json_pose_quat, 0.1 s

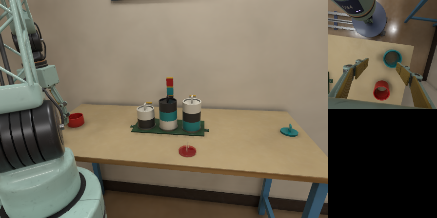R 461 169 895, 1 -3 -100, 23 97 -3, 110. Base. Camera -392 -301 1289, 92 -3 -39, -5 -100 -3
{"arm": {"position": [0.461, 0.169, 0.895], "rotation": [0.006, 0.114, 0.993, -0.017], "gripper": 0.110}, "base": [0.000, 0.000, 0.000]}

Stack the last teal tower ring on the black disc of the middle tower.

{"arm": {"position": [0.458, 0.206, 0.884], "rotation": [0.001, 0.114, 0.994, 0.000]}}
